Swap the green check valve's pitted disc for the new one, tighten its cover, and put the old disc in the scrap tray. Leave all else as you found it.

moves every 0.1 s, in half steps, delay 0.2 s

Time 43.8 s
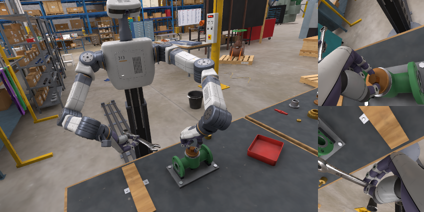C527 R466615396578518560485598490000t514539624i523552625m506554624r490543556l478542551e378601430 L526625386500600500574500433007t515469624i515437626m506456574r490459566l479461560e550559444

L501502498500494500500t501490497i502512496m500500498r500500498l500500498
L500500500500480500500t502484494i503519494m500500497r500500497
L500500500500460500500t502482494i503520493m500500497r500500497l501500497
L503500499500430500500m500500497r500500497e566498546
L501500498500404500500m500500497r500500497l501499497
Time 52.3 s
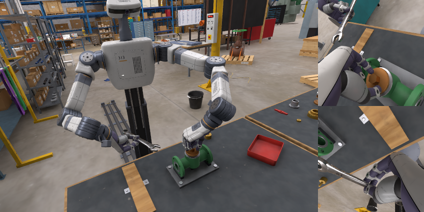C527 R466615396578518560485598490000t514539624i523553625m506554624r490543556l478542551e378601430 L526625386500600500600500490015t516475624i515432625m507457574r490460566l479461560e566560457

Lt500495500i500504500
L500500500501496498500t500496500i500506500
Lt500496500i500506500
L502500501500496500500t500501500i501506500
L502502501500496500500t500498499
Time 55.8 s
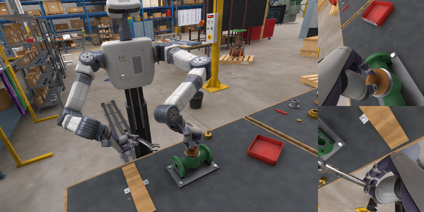C527 R465615396578518560485598490000t514539624i524553625m506554624r490543556l478542551e378601430 L526625386500600500411500455005t513468624i516440625m507455563r490457556l478458551e546555441

L498500499500500500500t506483494i502514495
Lt502493498i501506498
L501500498500504500500t499501500i500499500
L501500498500516500500t499503500i500498500
L500500500500534500500t500505500i500496500
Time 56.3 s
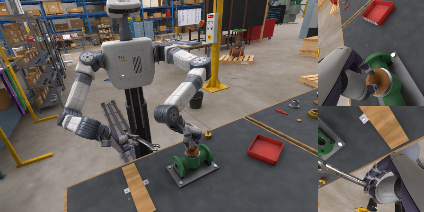C527 R465615396578518560485598490000t514539624i524553625m506554624r490543556l478542551e378601430 L526624386500600500410500456007t513469624i516438626m507455563r490457556l478458551e546555441

L500500500500564500500t501506500i499494500m500501504r500502503l501502502
L500500500500592500500i499494499r500501503l500501503e552468527
L500500500500610500500t501502500i499495499m499500506r500502506l501502505
L501500503502614501500t501500500i500499500m499500505r500501505l500501504e569464545
L501500503502614501500m500500503r500500504
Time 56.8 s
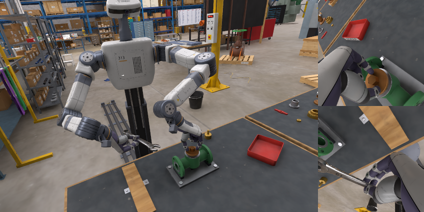C527 R465615395578518560485598490000t514539624i524553625m506554624r490543556l478542551e378601430 L526625386500600500400500505016t514475624i515432625m507456566r490458559l478459554e552552444

L499500502500616500500m500500502r500500502l500500502e572472559
L500500500499616502500m500500502r500500502e569476566
L500500500499616502500i500502500m500500502l501500502
L500502500499616502500m500500502r500500502e555478565
L499502502499614502500m500500502e535462547
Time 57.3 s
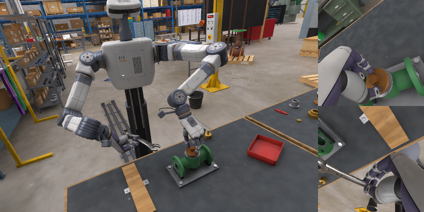C527 R465615396578518560485598490000t514539624i524553625m506554624r490543556l478542551e378601430 L526625386500600501459500591016t515475624i515431625m506457572r490459565l478460558e572543460

L500502500499592502500m500500502l500501501
L498502499499568502500
L498502499500550500500i501502500e493468496
L498500499502546501500i501502500
L500500500500544500500e492482493
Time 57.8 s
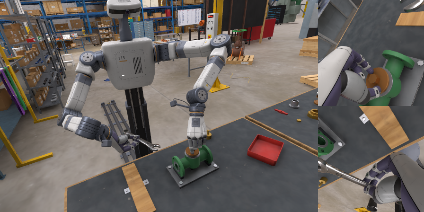C527 R466615396578518560485598490000t514539624i524553625m506554624r490543556l478542551e378601430 L526625386500600500530500595016t515475624i514431625m507457574r490459566l478461560e576535466

Rt509544471i494476486 L501500498500544500500i501502500e509526508
L501500498500546500500e522562519
L500502500500548500500i499500500e520578518
Re500500500 L502500501500550500500i499499500e513576514
L502500501500554500500e501574503
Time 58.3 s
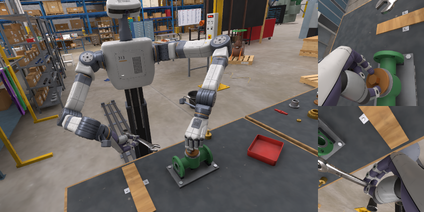C527 R466615396578518560485598490000t514539624i523553625m506554624r490543556l478542551e378601430 L525625386500600500564500577015t515475624i515433626m507457574r490459566l478461560e578542468

L500500500500570500500e486578488
L500502500500590500500
L500502500500604500500
L498502499500612500500
L497502501500616500500e414510415
